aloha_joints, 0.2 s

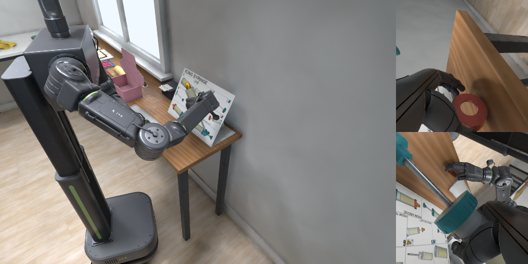R joints 54 38 -61 87 -67 65 9, 529 -41 1129, 46 82 -34, -84 28 -47, 0, tips 13 31 101, 17 47 103, 4 35 98, -11 41 100, -23 54 91. L joints 3 24 -66 103 -40 -60 19, 364 47 892, 51 44 -74, -65 76 1, 67, tips 13 0 104, 20 -79 105, 6 -79 105, -8 -34 55, -18 -33 50. Torso joints 930. Base. Camera 283 -918 1725, 21 74 -64, 96 -27 0
[0.044, 0.412, -1.146, 1.803, -0.690, -1.047, 0.333, 0.83, 0.013, 0.000, 0.104, 0.020, -0.079, 0.105, 0.006, -0.079, 0.105, -0.008, -0.034, 0.055, -0.018, -0.033, 0.050, 0.936, 0.659, -1.072, 1.514, -1.169, 1.138, 0.155, 0.00, 0.013, 0.031, 0.101, 0.017, 0.047, 0.103, 0.004, 0.035, 0.098, -0.011, 0.041, 0.100, -0.023, 0.054, 0.091, 0.930, 0.000, 0.000, 0.000]

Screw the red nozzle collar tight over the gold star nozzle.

[0.043, 0.413, -1.146, 1.800, -0.691, -1.047, 0.334, 0.81, 0.013, -0.001, 0.104, 0.020, -0.077, 0.105, 0.006, -0.078, 0.105, -0.008, -0.034, 0.055, -0.018, -0.033, 0.050, 0.938, 0.660, -1.072, 1.516, -1.170, 1.139, 0.159, 0.00, 0.012, 0.051, 0.093, 0.017, 0.038, 0.101, 0.004, 0.032, 0.096, -0.010, 0.039, 0.100, -0.023, 0.053, 0.091, 0.930, 0.000, 0.000, 0.000]
